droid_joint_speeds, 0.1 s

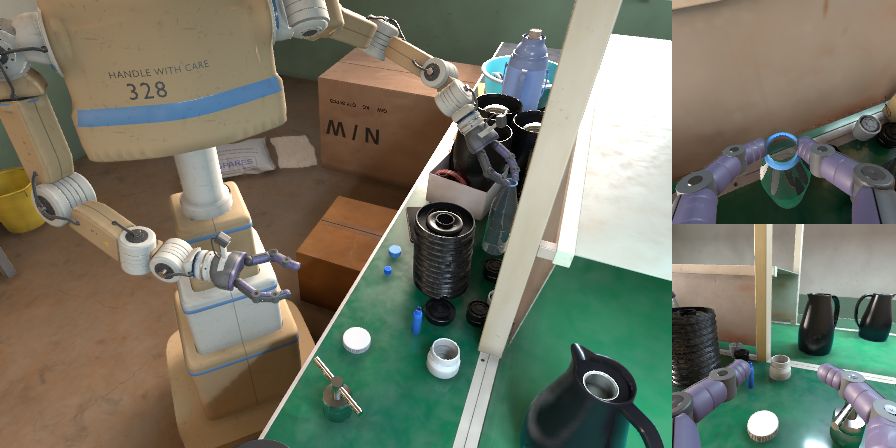R joints 8 3 -41 77 -17 8 94, 398 96 210, 55 84 -5, 84 -55 0, 55, tips 0 -36 146, 0 36 146. L joints 130 130 -138 99 -24 -15 158, 308 677 224, 73 29 -62, 37 -93 0, 20, tips 0 17 146, 0 -20 146. Torso joints 620. Camera 1020 -46 861, -72 28 -63, 38 93 -2

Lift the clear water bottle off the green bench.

[0.00, 0.00, 0.00, 0.00, 0.00, 0.00, 0.00, 0.56, 0.000, 0.000, 0.000, 0.000, 0.000, 0.000, -0.30, -0.10, 0.48, 0.18, -0.33, 0.15, 0.18, 0.96, 0.000, 0.000, 0.000, 0.000, 0.000, 0.000, 0.000]
